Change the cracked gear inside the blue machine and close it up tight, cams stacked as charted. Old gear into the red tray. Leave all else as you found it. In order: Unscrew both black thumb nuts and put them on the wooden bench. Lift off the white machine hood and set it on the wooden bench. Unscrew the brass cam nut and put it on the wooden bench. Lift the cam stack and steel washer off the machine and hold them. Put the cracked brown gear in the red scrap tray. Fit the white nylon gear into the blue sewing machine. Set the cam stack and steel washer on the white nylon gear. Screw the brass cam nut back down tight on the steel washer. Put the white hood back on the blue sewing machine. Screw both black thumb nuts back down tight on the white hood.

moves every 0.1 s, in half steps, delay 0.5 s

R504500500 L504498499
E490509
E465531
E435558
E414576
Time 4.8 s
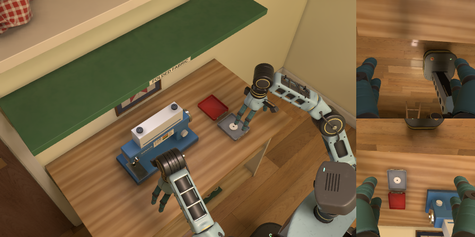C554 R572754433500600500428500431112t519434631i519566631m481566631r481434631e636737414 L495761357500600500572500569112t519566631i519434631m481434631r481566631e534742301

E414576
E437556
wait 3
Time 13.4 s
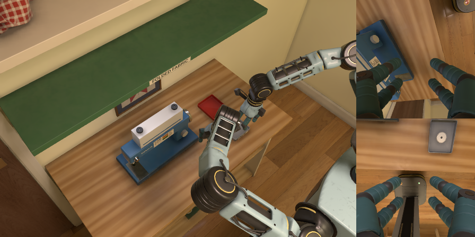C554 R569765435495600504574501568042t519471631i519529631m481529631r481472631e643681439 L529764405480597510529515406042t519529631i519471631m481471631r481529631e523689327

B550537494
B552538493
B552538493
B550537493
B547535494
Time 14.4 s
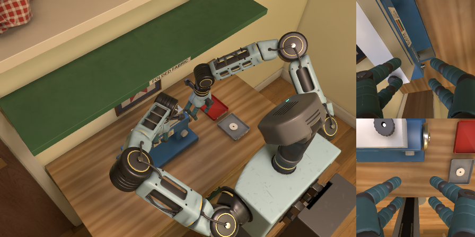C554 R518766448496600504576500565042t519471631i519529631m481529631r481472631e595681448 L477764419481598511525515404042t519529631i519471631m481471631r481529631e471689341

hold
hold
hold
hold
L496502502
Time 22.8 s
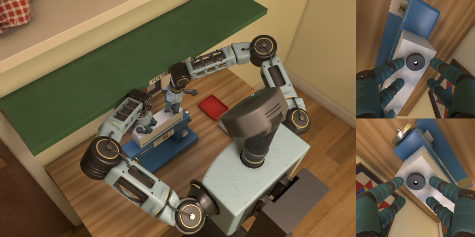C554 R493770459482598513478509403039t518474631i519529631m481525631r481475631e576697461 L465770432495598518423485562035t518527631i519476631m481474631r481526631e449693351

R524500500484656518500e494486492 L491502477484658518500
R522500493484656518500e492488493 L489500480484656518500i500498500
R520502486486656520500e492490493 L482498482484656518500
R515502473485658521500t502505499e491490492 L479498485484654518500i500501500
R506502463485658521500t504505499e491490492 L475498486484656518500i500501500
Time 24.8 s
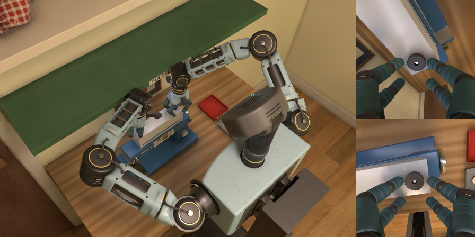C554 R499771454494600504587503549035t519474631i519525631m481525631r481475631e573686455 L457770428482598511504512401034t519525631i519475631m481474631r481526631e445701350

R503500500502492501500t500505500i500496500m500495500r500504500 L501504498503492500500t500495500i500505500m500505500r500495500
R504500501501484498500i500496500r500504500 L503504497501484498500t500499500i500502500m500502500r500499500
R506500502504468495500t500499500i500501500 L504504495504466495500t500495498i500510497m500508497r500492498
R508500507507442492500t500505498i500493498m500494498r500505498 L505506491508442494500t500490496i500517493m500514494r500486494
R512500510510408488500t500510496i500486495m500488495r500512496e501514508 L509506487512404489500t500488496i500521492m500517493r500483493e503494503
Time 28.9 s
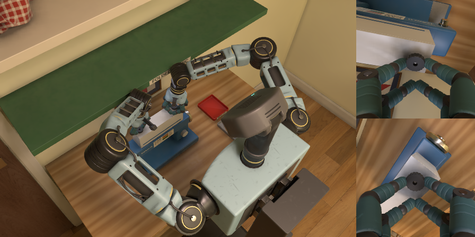C554 R496771454488599503597512479022t518481631i519518630m481505627r481493627e577702463 L458770431483597517436502423021t519518630i519481631m481494626r481507626e454685353

R490496505491590511500i500508501m500513503r500488503e495492496 L513498506492590512500t500503501i500498500m500487504r500512504
R487496510487622515500i500507501m500509502r500492502e497486495 L518498507490620515500m500491503r500509503
R488496514484642518500i500504501r500495502e497486495 L521500503487642518500
R490498515484652518500m500503501r500497501e497488495 L524500500486650520500m500497501
R492500519484654518500i500503501m500502501e494490495 L524500494484654518500m500498500r500502500
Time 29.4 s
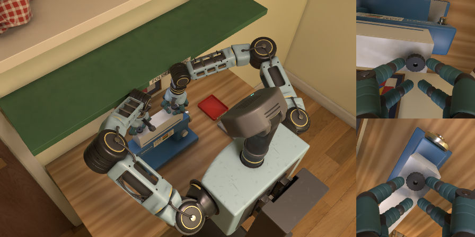C554 R496771454487599504594513470033t519475631i519524630m481513628r481486628e577702463 L459771432485597517428501430032t519524630i519476631m481487627r481514627e454686353

R496500520486656520500e492486493 L521502491484656518500i500499501
R500502521486656520500r500499500e495484493 L517504486484656518500
R507502519486656520500e494484492 L516504482486656520500
R513502519486656520500e494486492 L513506479486656520500
R515502516486656520500e494486492 L508506475484656518500i500498501
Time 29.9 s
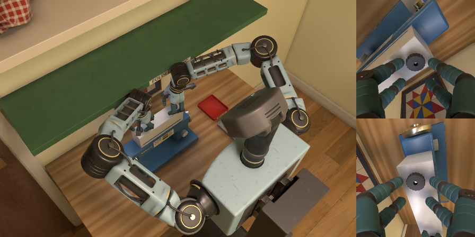C554 R493770457483598509535514407038t519474631i519528631m481524631r481476631e577699462 L463770433491598520401489510034t519526631i519475630m481476631r481524631e451690352

R518500513486656520500e494486492 L502508476484656518500
R520498507483656520500i500499500e495486493 L500508476484656518500
R524498502483656520500i500495500e494486492 L494506476484656518500
R524498497484656518500e494486492 L490504478484656518500
R522500490484656518500t500502500e494486492 L484502481486656520500i500497501
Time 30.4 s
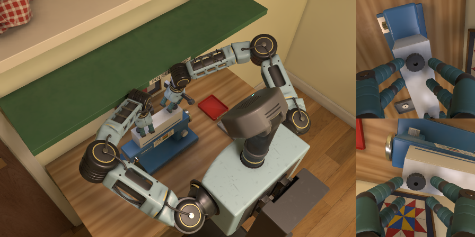C554 R494770461484597517432502426040t519474631i519530631m481525631r481475631e576696461 L466771430498599515466485593034t519526631i519475631m481475631r481525631e448695351

R518500482484656518500t501505499e491488492 L480500483486656520500
R512502471485658521500t503506499e491488492 L476498485484656518500i500500499
R501502462485658521500t505505499e491490492 L465494491486656520500
R487502454483660523500t507503499e489490491 L467496493484656518500i500502499
R475502450482660524500e487492491 L467496493484656518500
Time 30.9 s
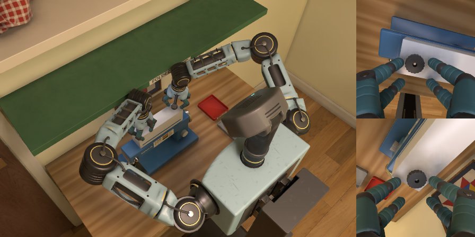C554 R499770464493598520404487526041t517470632i519527632m481525631r481475631e575693459 L465772426496600506569498573035t519526631i519474632m481475631r481525631e446698350

R491500498505480491500t506499500i500498500m500498500r500502500e505504504 L489502488504480495500 B500500500
Rt501500501 Li500501500
Rt499499501 Lt499500500
hold
L509500505
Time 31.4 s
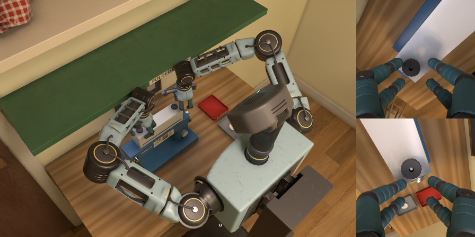C554 R504771460498599514480486597032t517478631i519526632m481525631r481474631e575690458 L462771425487599504595513472036t519526631i519473631m481475631r481525631e445700350

R500500497t499496500i500502500m500502500r500498500 Lm500499500r500501500
R497496495 L495498493500498500500t500501500
R498492493t499495500 L498496496t501501500
R493492489499504504500 L503494497499502502500
R487496484496512507500t500499500m500501500 L504492498497510503500
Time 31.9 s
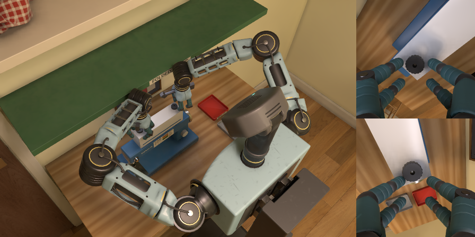C554 R505770463500599516461485591031t519477631i519524632m481524631r481476631e576690458 L462771425490599504599511491035t518526631i519474631m481475631r481525631e445700350

R489500482495530509500t501501500 L501492498496528505500
R493502481492554509500 L496496499494552508500
R497504482491586511500e490496494 L487498502491586511500
R500504479488614514500e491490492 L485500505488616514500
R497504479486634517500e492488491 L487498510484634515500
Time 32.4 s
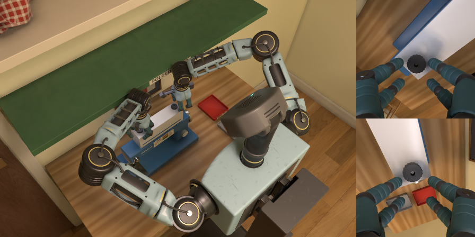C554 R504770462499599516462485591037t518472631i519526632m481525631r481474631e576690458 L461771424489599504599511491036t519526631i519474631m481474631r481526631e446699351

R495504478487642518500e492488491 L488498514486642517500
R491504479484644518500e491488489 L491498516484644518500
R489504482486638517500 L494500516486638517500
R491502489490600512500 L497500513490600512500
R495500493495558506500 L499500507495556506500
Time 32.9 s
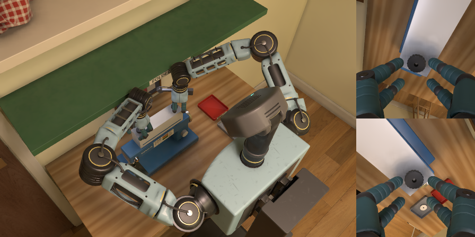C554 R502771458499599511513489599037t519474631i519526632m481526631r481474631e575689457 L459770425485599505581515443036t519526631i519474631m481474631r481526631e446700351

Lt499500500
hold
L501500498
Lt500500501
R501500498500498500500t500505500i500494500m500494500r500505500 L501500496t500496500i500505500m500504500r500496500
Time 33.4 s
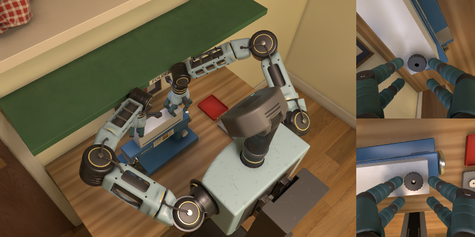C554 R500771454494600505587503550036t519474631i519526632m481526631r481474631e574686455 L458770429482598511503512401036t519526631i519474631m481474631r481526631e445701351

R498500496500496500500 L501502493
R498500496500492500500t500505500i500494500r500505500 L499502492500496500500t500495500i500505500m500504500r500496500
R500500497500490500500t499500500i500495500m500495500r500505500 L500502494501492498500t500496500i500505500m500504500r500496500
R503500500501478498500t500502500i500495499m500496499r500504499 L500502494503478497500t500496500i500504500m500504500r500496500
R506500502504460495500t500507498i500488496m500489497r500510497 L501502493504460495500t500496500i500500499m500504500r500496500
R508498506506428492500t500512496i500482492m500484493r500516493e500510506 L503502487508428494500t500499500i500504499m500502500r500498500e503494503
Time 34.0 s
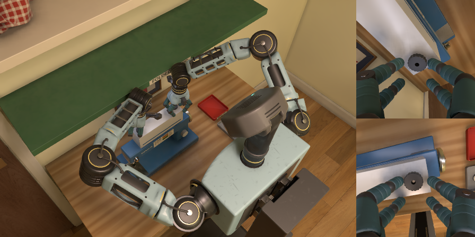C554 R500771454494600505588503547032t519476631i519524632m481524631r481476631e573686455 L458770429482598511500511401032t518524631i519476631m481476631r481525631e445701351

R509498511512394489500t500513495i500480491m500483492r500516493e502512507 L506504484512392489500t501494498i500512496m500508497r500492497e503492503
R511498515515366486500t500513496i500479491m500488495r500512495e502514510 L510504482516366485500t501490496i500520493m500515494r500485494e503494503
R510496519517352483500i500478491e502516510 L516506482517350483500t501488496i500521492m500516494r500484494e503496503
R506496521516346482500i500479492m500494498r500506498e502518510 L519504484516346482500t500488496i500522492m500512495r500488495
R500494521517344480500e501516508 L523504488516344482500m500506498r500494498
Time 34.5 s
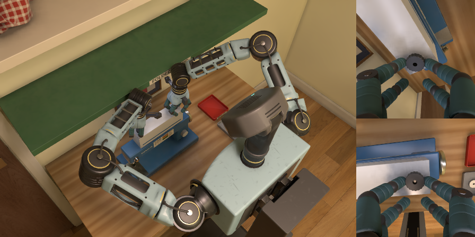C554 R500772454495600505580501560023t519479631i519519631m481514630r481485630e573687456 L458770427482598510514512402025t518520631i519478631m481481631r481519631e445701350

R495494522518344482500i500477490e501516508 L524502494516344482500t500488496
R490494521517344483500e502514507 L525502498516342482500
R486494517517344483500e502514507 L523502504516342482500
R481494513517344483500t500511497i500478491e502514507 L522502508516344482500
R479496509517344483500e501516508 L518500513516344482500
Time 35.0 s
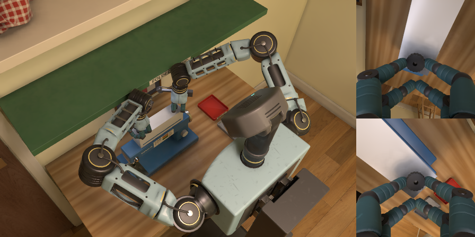C554 R502771458498599511498489599022t519481630i519519631m481506627r481493627e574689457 L460771424486599504588514456022t518519630i519481631m481494626r481506626e445700350

R479496503517344483500e502514507 L517500517517344480500
R479496497517342483500e502516507 L513498519518344482500
R478498492517342483500e502516507 L509498521518344482500
R482498487517342483500e503518508 L502496523517344480500
R485498484517344483500e501520508 L497496521517344480500
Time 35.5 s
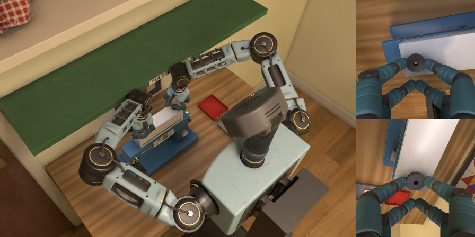C554 R499770462494598519410486541022t519481630i519519632m481506627r481493627e575692459 L465771425494600505580502560021t518519630i519481631m481494627r481507627e446699350

R488500480517344483500e499518507 L492496519517342480500
R493500478518344482500i500480492m500495498r500505498e502516507 L487496518517342483500i500519493
R497502476517344483500t500511496i500481492m500496498r500504498e502518507 L483496514517344483500
R502502476517344483500e502520507 L481496510517344483500
R508502478517344483500i501483493e502520507 L478496505518344482500
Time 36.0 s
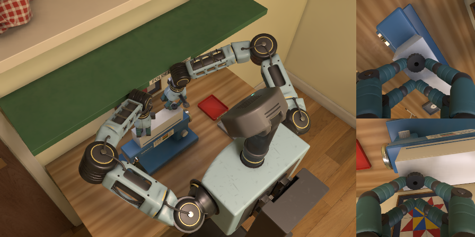C554 R494770461485597517422499437022t519481631i519518631m481506627r481493627e576695460 L466771429498599513483487598021t518519631i519482631m481494627r481507627e447697351

R511502481518344482500t499512496i501482493m500495498r500505498e500518506 L477496499517344483500
R517502483518342482500t499513495i501481492m500494497r500506497e498520506 L477498493517344483500
R519502487518342482500t500514495i501480492e499516504 L478498489517344483500
R516502490515368486500i501480492e497512503 L483500489515368486500
R511500493509416492500i501480492 L491500489509416489500
